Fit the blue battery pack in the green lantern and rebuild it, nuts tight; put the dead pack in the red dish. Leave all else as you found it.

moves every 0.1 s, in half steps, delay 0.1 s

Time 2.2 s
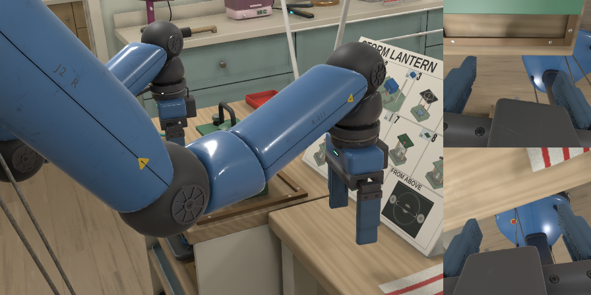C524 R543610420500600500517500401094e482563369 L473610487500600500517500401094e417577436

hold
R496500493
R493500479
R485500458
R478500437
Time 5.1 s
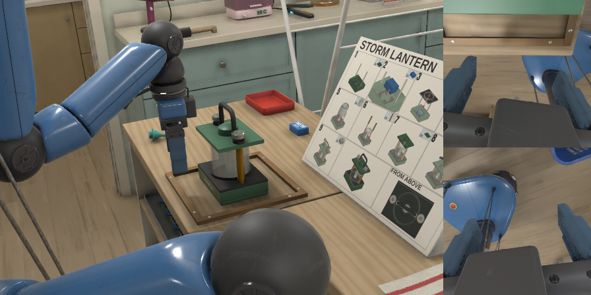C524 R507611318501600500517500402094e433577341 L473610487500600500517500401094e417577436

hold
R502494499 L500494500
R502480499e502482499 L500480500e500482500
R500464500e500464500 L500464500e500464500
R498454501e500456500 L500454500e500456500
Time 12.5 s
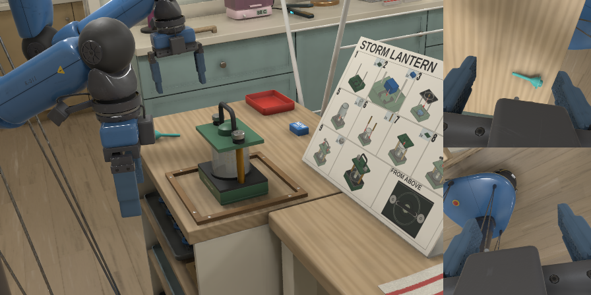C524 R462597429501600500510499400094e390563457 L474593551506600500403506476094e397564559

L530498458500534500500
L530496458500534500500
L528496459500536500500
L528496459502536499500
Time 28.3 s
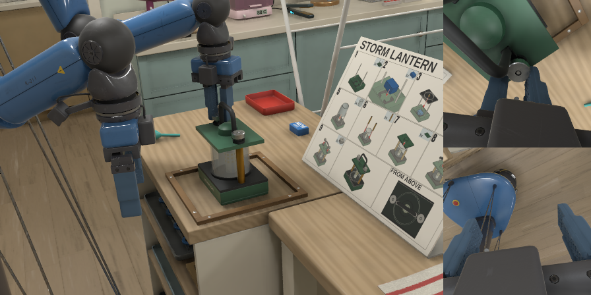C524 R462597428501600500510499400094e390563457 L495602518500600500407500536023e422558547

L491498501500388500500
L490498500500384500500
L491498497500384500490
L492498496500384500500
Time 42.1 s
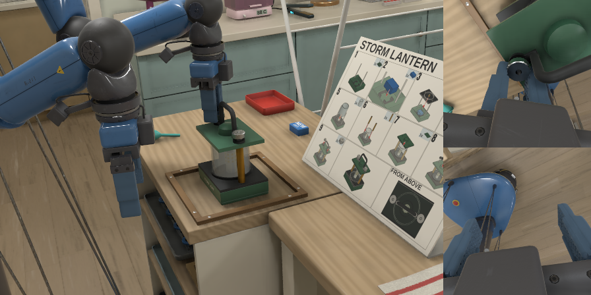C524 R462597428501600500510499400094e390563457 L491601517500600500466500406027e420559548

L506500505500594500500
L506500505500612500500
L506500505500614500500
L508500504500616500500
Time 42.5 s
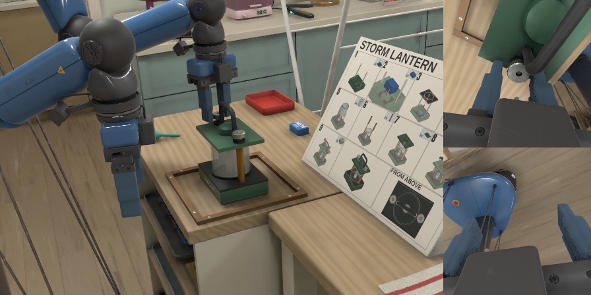C524 R462597428501600500510499400094e390563457 L493601518500600500409500458035e421558548

L507500503500616500500
L507500500500616500500
L508498497500608500480
L506498498500566500500
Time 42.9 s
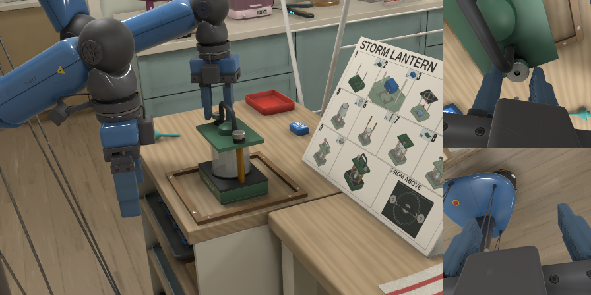C524 R462597429501600500510499400094e390563457 L495601518500600500409500542035e422558547

L502500499500514500500
L496500501500454500500
L492500503500406500500
L491500501500388500500
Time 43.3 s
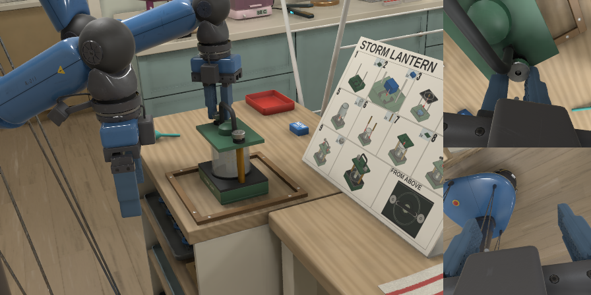C524 R462597429501600500510499400094e390563457 L494601518499600500401500516023e422558548

L490500500502384499500
L491500497500384500500
L492500496500384500500
L494500495500384500500
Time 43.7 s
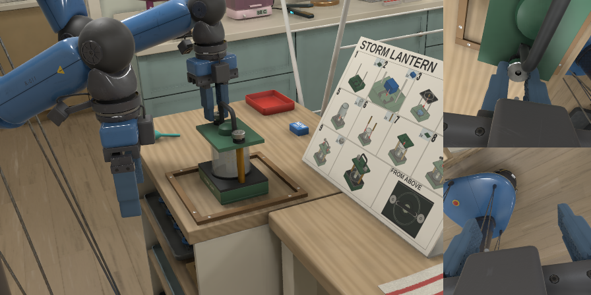C524 R462597428501600500510499400094e390563457 L492601518500600500425500433023e420558548

L495500493500392500512
L498500497500434500500
L500500500500488500500
L503500505500546500500
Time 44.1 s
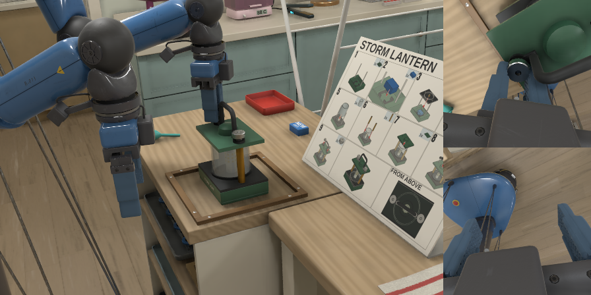C524 R462597428501600500510499400094e390563457 L492601517500600500465500406023e420559548

L505500507500592500500
L505500507500612500500
L506498505500616500500
L509498503500616500500
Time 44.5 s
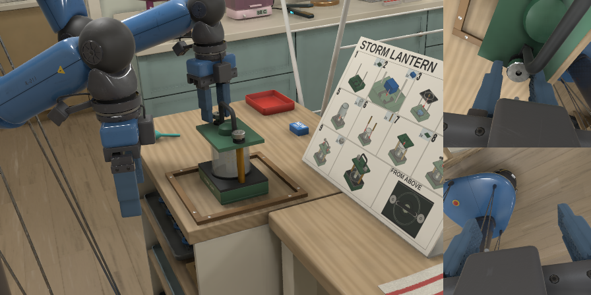C524 R462597429501600500510499400094e390563457 L493601518500600500409500458035e421558548

L508500502500614500500
L507500500500616500500
L509500499500608500480
L506498498499566498500
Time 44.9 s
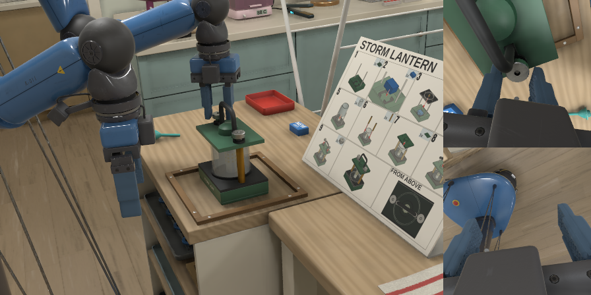C524 R462597428501600500510499400094e390563457 L495601518499600500409499542035e422558547

L502498499499514498500
L496500501500454500500
L492500503500406500500
L491500501500388500500
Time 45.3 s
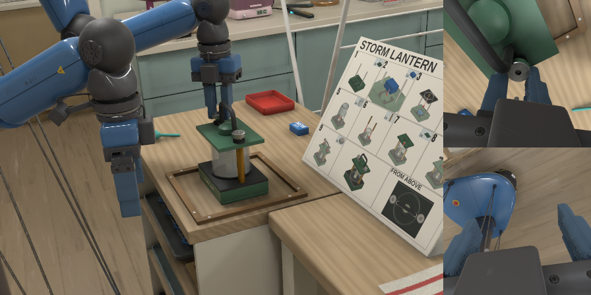C524 R462597429501600500510499400094e390563457 L494601519500600500401500516024e422558548

L490500500500384500500
L491500497500384500500
L492500496500384500500
L494500495500384500500
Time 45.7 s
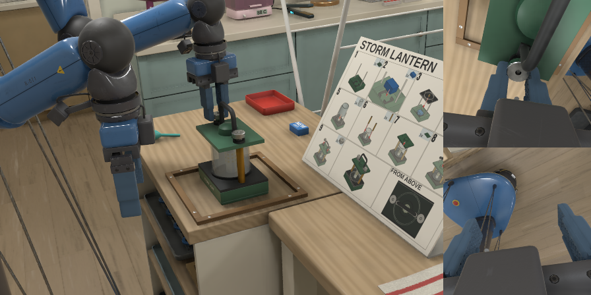C524 R462597429501600500510499400094e390563457 L492601518500600500425500433024e420559548

L495500493500392500511
L498500497500434500500
L500500500500488500500
L503500505500546500500
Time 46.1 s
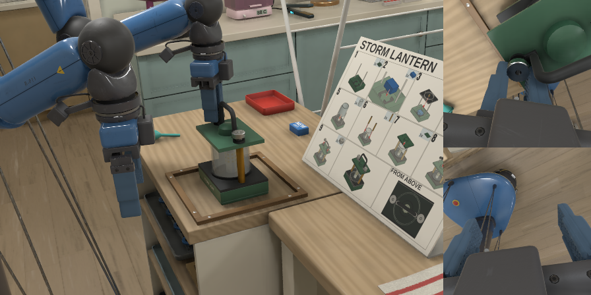C524 R462597428501600500510499400094e390563457 L492601517500600500465500406033e420559548

L505500507500592500500
L506500505500612500500
L506498505500616500500
L507498503500616500500
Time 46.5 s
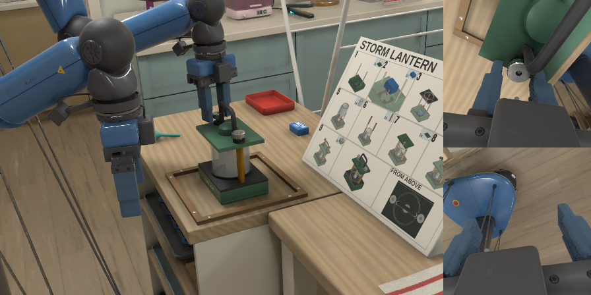C524 R462597429501600500510499400094e390563457 L493601518500600500409500458035e420558548

L508500502500616500500
L510500500500616500500
L509500499500608500480
L503500498500566500500
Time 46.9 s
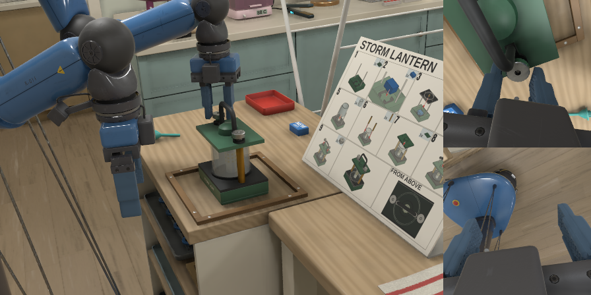C524 R462597428501600500510499400094e390563457 L495601518500600500409500542035e422558548

L500498500502514499500
L496498501502454499500
L493500500500406500500
L491500501498388501500
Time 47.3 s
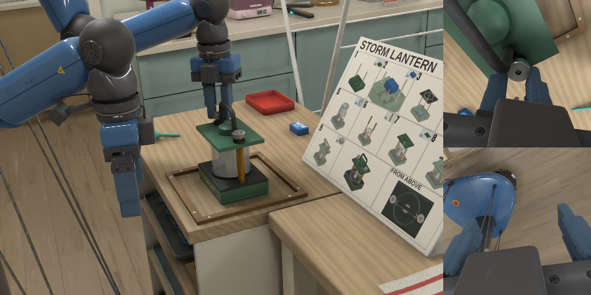C524 R462597428501600500510499400094e390563457 L494601519500600500401500516024e422558548

L490500500500386500500
L491500497500384500500
L492498496500384500500
L494496495500384500500
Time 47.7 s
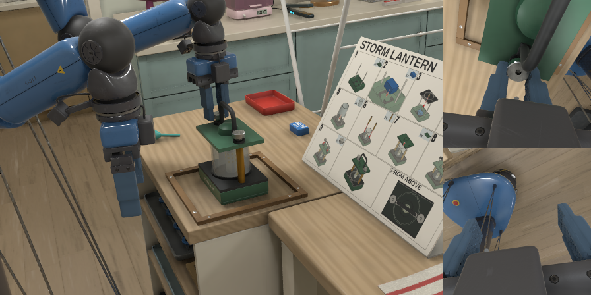C524 R462597429501600500510499400094e390563457 L492601518500600500425500434024e420558548

L495494493500392500500
L499494496500434500500
L500498500500478500500
hold
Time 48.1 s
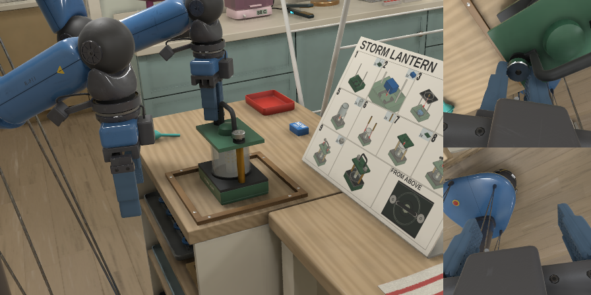C524 R462597428501600500510499400094e390563457 L492600517500600500468500405024e420558547

L501500502
L501498502
L501492502
L501482502
L501478502
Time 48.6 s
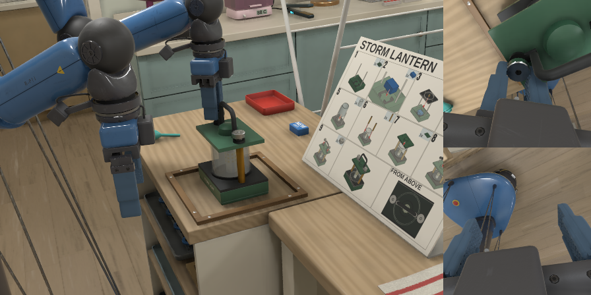C524 R462597428501600500510499400094e390563457 L492599517500600500468500405024e420558547

L501480502
L500488500
hold
hold
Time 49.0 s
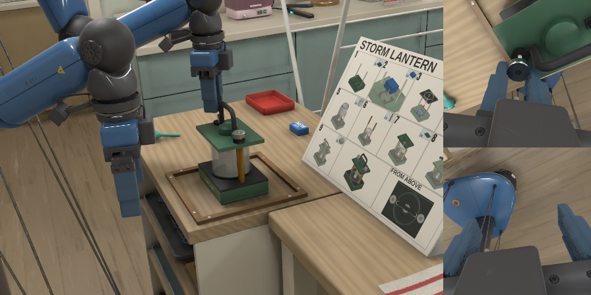C524 R462597429501600500510499400094e390563457 L492596517500600500468500405024e421558547

hold
L491498504500506500500
L481496511500516500500
L471502517500524500500
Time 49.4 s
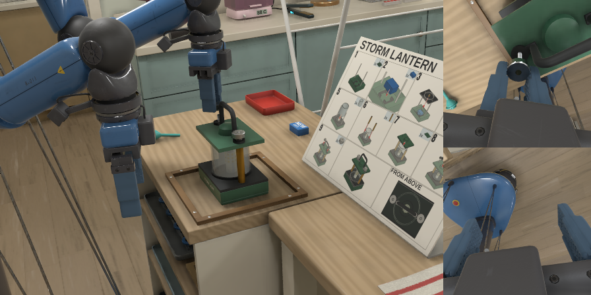C524 R462597428501600500510499400094e390563457 L490595518500600500462500407024e419559548

L463508523500528500500
L459518525500532500500
L460526523500534500500
L460540523500534500500
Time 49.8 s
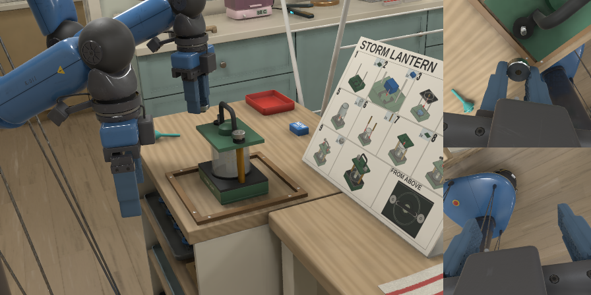C524 R462597429501600500510499400094e390563457 L482598523500600500444500417024e412561551

L459554525500534500500
L458562526500534500500
L456564525500532500500
L456566525500534500500
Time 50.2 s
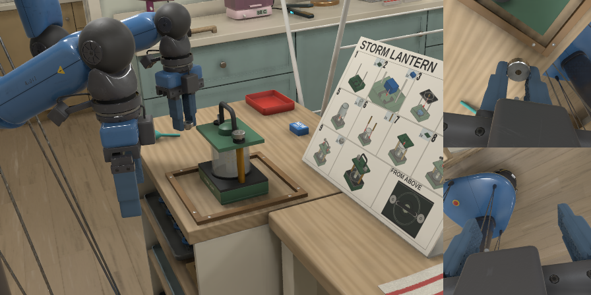C524 R462597428501600500510499400094e390563457 L472612529500600500423500437024e398564557

L458564524500534500500
L458562524500532500500
L461560524500532500500
L471546517500524500500
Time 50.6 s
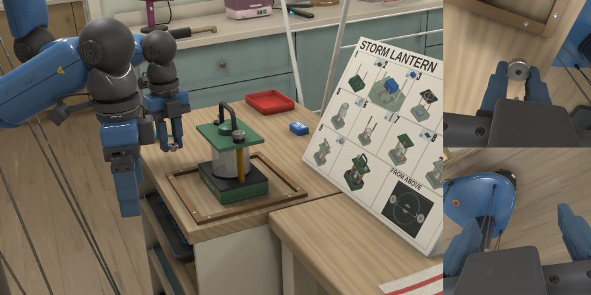C524 R462597428501600500510499400094e390563457 L463627534500600500409500459024e388564561

L481528511500514500500
L492512506500508500500
hold
hold
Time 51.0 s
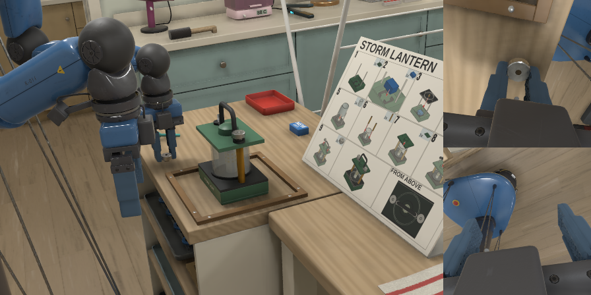C524 R462597429501600500510499400094e390563457 L460630536500600500406500466024e385564562

hold
hold
L499508498
L499518498
L500518500
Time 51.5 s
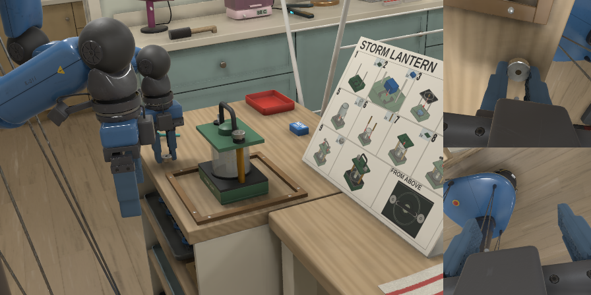C524 R462597429501600500510499400094e390563457 L460633536499600500406499466024e386564562

L500512500499500498512
hold
hold
L500500500
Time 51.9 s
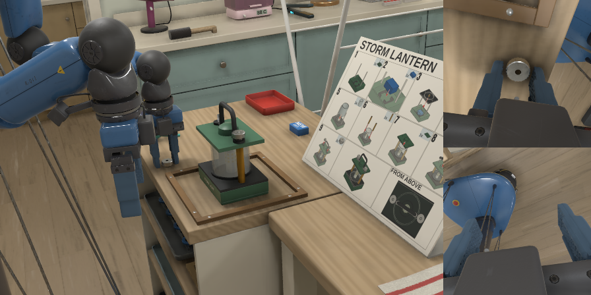C524 R462597428501600500510499400094e390563457 L460634536500600499406500466036e385564562

hold
hold
L500496500
L500490500
L500482500
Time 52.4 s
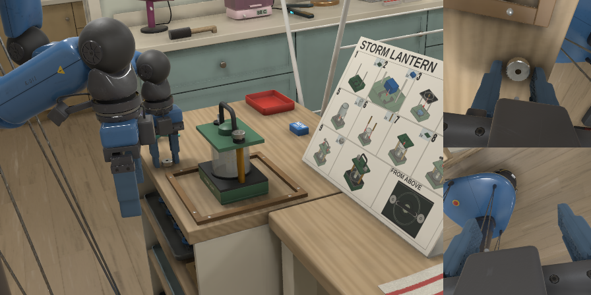C524 R462597428501600500510499400094e390563457 L460633536500600499406500466036e385564562

L499472498
L502454484501506502500
L505440468501512502500
L508440444500518500500
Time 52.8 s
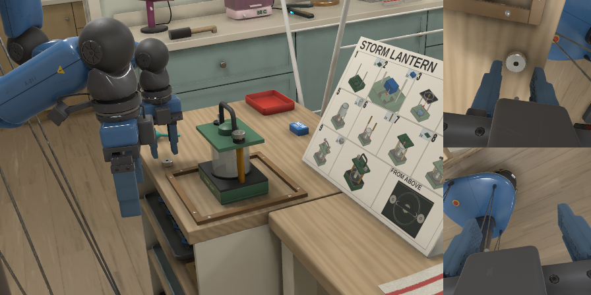C524 R462597429501600500510499400094e390563457 L461624532500600500405500470036e387564562

L510446426500524500500
L518448420500528500500
L524448421500530500500
L530448424500532500500
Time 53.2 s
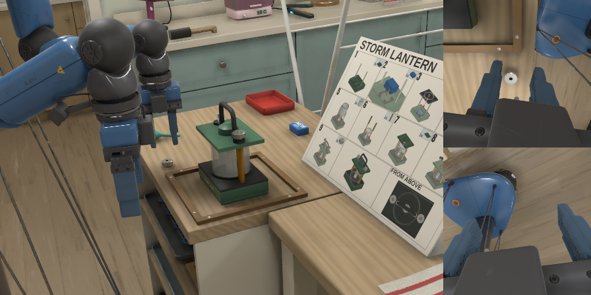C524 R462597428501600500510499400094e390563457 L464612515501600500400501490036e397564556

L538450428498532501500
L547450434498532501500
L555450438500532500500
L564458444500532500500
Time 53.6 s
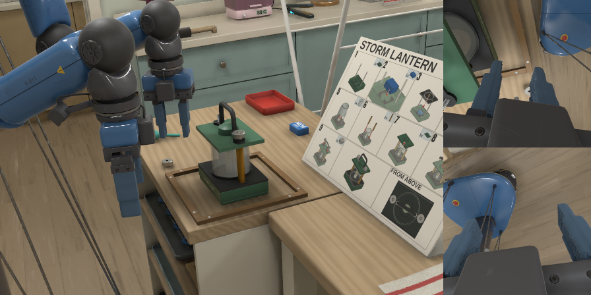C524 R462597429501600499510499400094e390563457 L475601500500600500401500515036e411561545

L571466452500532500500
L571472462500530500500
L568478468500528500500
L568490475500526500500
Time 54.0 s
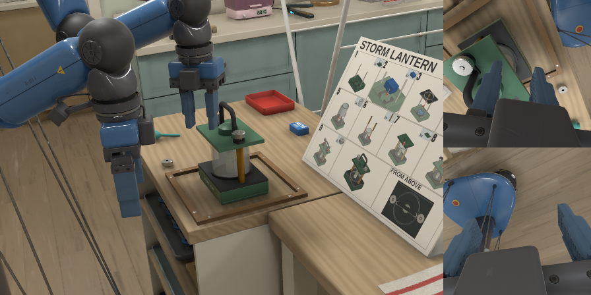C524 R462597428501600500510499400094e390563457 L490594491500600501407499538036e426553535

L570502482499524498500
L555506489499518498500
L534504494499510498500
L515502497499506498500
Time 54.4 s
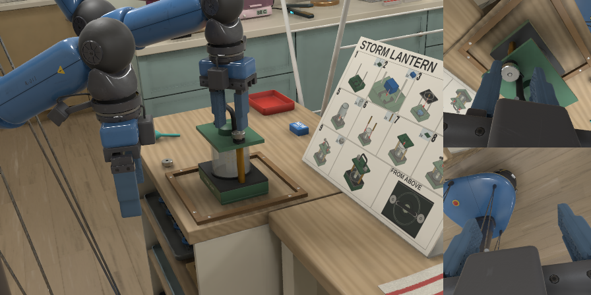C524 R462597428501600500510499400094e390563457 L502595488500600500414500550036e436547531

hold
hold
hold
hold
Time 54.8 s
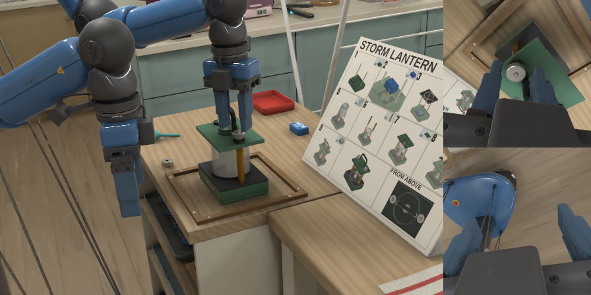C524 R462597429501600500510499400094e390563457 L502595488500600500414500551036e436547531

L500510500
L498518501
L498522501
L500520500
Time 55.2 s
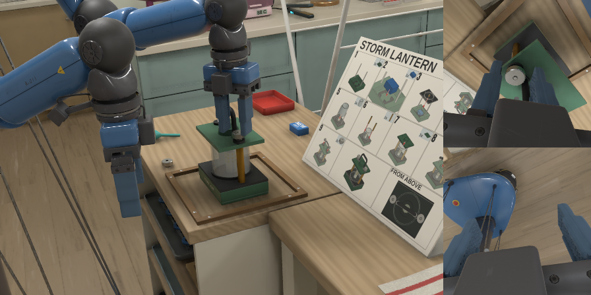C524 R462597428501600500510499400094e390563457 L502599488500600500414500551036e435547531

L498518501
L498514501
hold
hold
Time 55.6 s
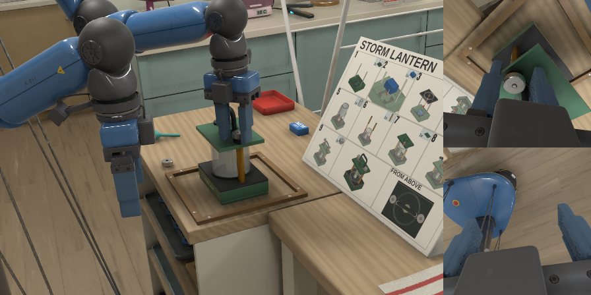C524 R462597428501600500510499400094e390563457 L502602488500600500414500551036e435547531

L500500500500500500478
hold
hold
hold
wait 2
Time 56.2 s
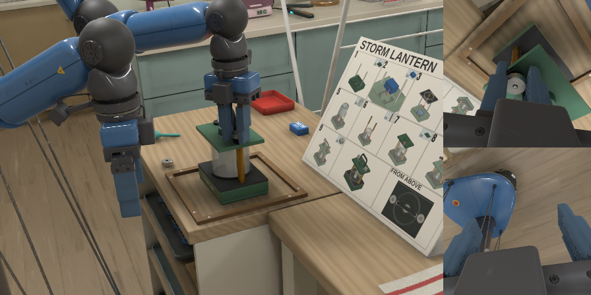C524 R462597428501600500510499400094e390563457 L502602488500600500414500551024e435547531

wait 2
L503500501500450500500
L506500498500400500500
L507500500500384500500
L508500502500384500500
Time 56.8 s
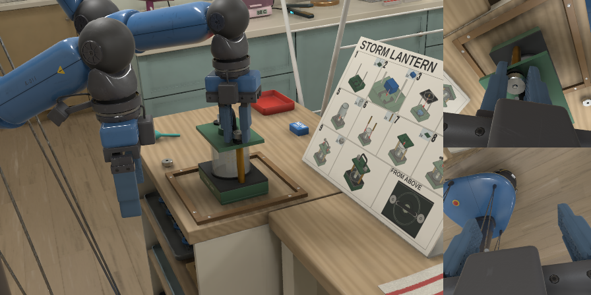C524 R462597428501600500510499400094e390563457 L503602487500600500400500505024e436546531

L508500504500384500500
L506500505500384500500
L506500508500384500500
L503500508500392500511
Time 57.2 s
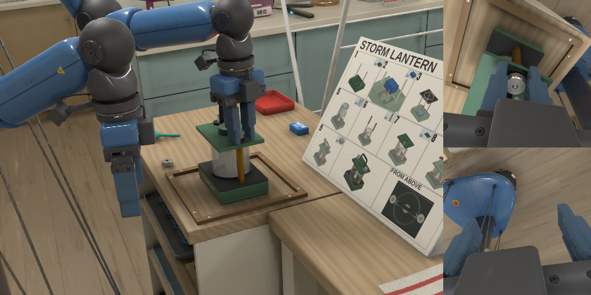C524 R462597428501600500510499400094e390563457 L505602488500600500433500426024e438546531

L502500506500434500500
L498500501500486500500
L498498497500546500500
L495498493500592500500
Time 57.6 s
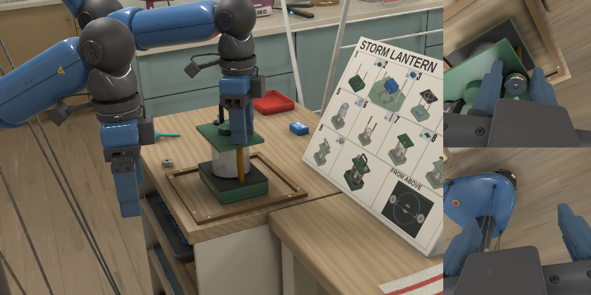C524 R462597429501600500510499400094e390563457 L505602489500600501461500408035e438546531

L494498492500612500500
L493500493500616500500
L491500497500616500500
L490500500500616500500
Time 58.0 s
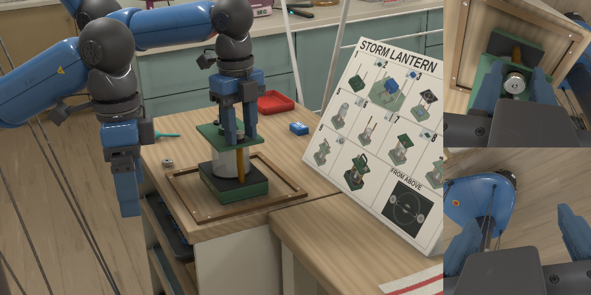C524 R462597428501600500510499400094e390563457 L504602488500600500405500469035e437546531

L491500501500616500500
L492500503500608500480
L497500502500566500500
L500498500500512500500
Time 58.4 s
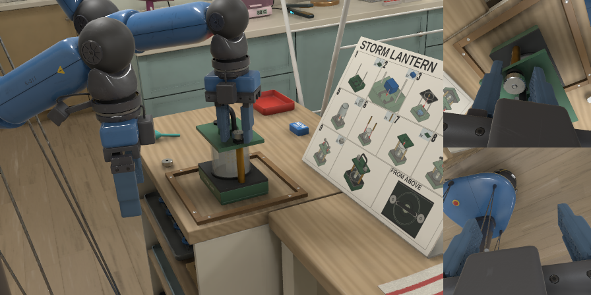C524 R462597429501600500510499400094e390563457 L502602488500600500412500547035e435547531

L503498498500452500500
L506500498500408500500
L507500500500388500500
L508500502500384500500
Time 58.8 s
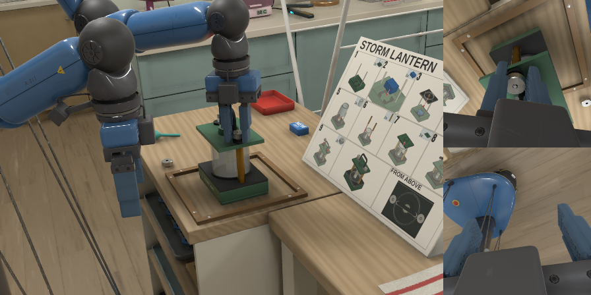C524 R462597428501600500510499400094e390563457 L503602488500600500401500516024e436547531

L508500504498384501500
L506500505500384500500
L505500507500384500500
L505500507500394500511
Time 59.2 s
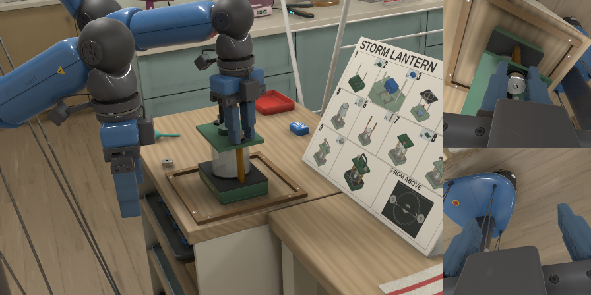C524 R462597428501600500510499400094e390563457 L505602488500600500433500425024e438546531

L501500504500436500500
L500500500500486500500
L498500497500546500500
L495500493500592500500
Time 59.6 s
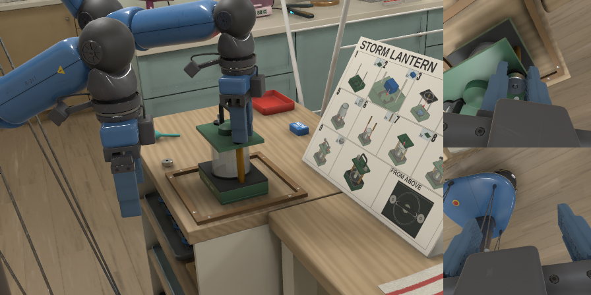C524 R462597429501600500510499400094e390563457 L506602489500600500461500408029e438546531

L494500495500612500500
L492498496500616500500
L491498497500616500500
L492500498500616500500
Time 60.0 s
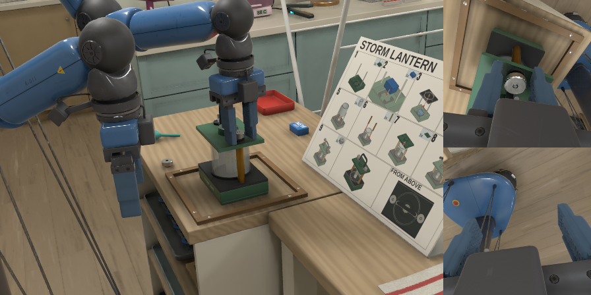C524 R462597428501600500510499400094e390563457 L504602488500600500405500469035e437546531

L491500501500616500500
L491500501500608500480
L496500501500564500500
L500500500500512500500
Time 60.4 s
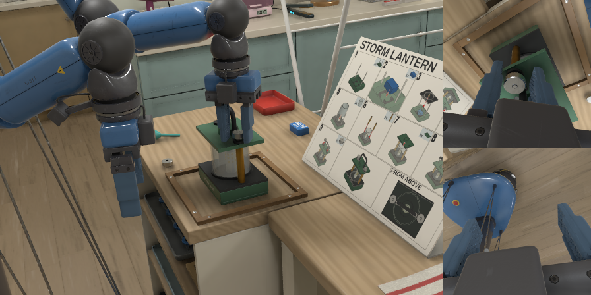C524 R462597428501600500510499400094e390563457 L502602488500600500412500547032e435547531

L504498499500454500500
L507498500500408500500
L509498499500388500500
L508498502500384500491
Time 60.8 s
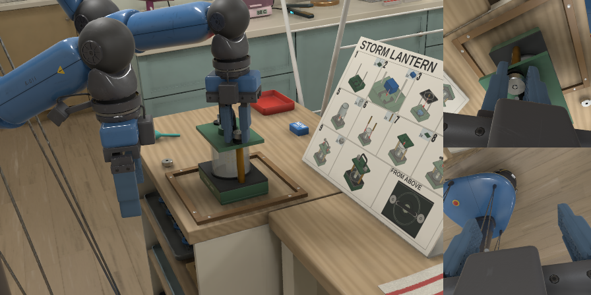C524 R462597428501600500510499400094e390563457 L503602487500600500400500505023e436546531

L508498504500384500500
L506498505500384500500
L505498507500384500500
L505498507500394500512
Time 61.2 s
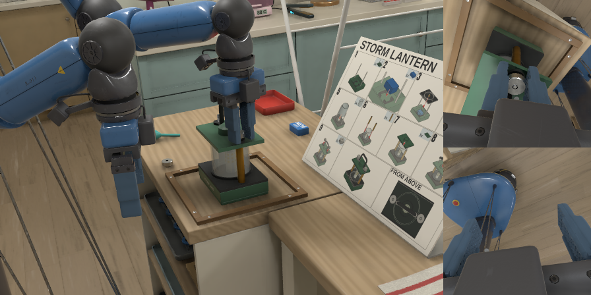C524 R462597428501600500510499400094e390563457 L505602488500600500433500425023e438546531

L501498504500436500500
L498498501500486500500
L498498497500546500500
L495498493500592500500
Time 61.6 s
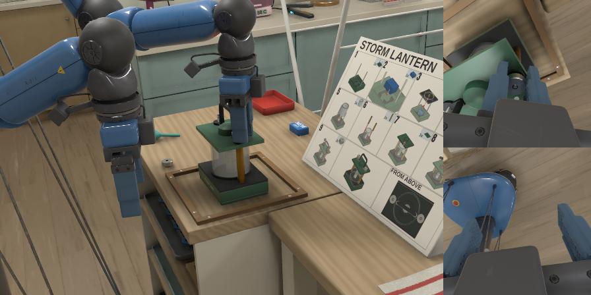C524 R462597429501600500510499400094e390563457 L506602489500600500461500408035e438546531

L493500493500612500500
L492500496500616500500
L492500498500616500500
L492500498500616500500
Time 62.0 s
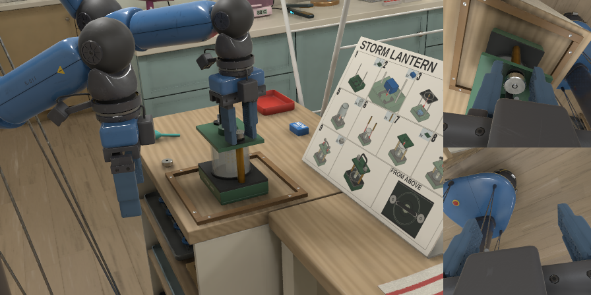C524 R462597428501600500510499400094e390563457 L504602488500600500405500469035e437546531

L490500500500616500500
L491500501500606500480
L496500501500566500500
L498498501500514500500
